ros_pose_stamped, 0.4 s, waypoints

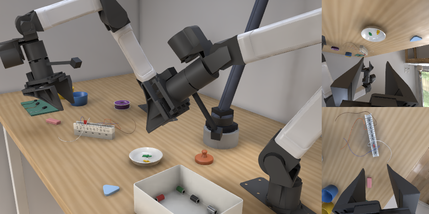R 378 -259 94, -19 14 -97, 68 74 -3, 60. L 225 50 112, 45 -63 -63, 84 54 6, 60. Camera 547 717 420, -42 -84 -33, -90 44 0
right_pose: {position: {x: 0.3784, y: -0.2585, z: 0.0944}, orientation: {x: -0.361, y: -0.924, z: -0.032, w: 0.117}}
right_gripper: {position: 0.0600}
left_pose: {position: {x: 0.2255, y: 0.0501, z: 0.1117}, orientation: {x: 0.441, y: 0.787, z: -0.183, w: 0.390}}
left_gripper: {position: 0.0601}

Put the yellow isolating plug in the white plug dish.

finished: true
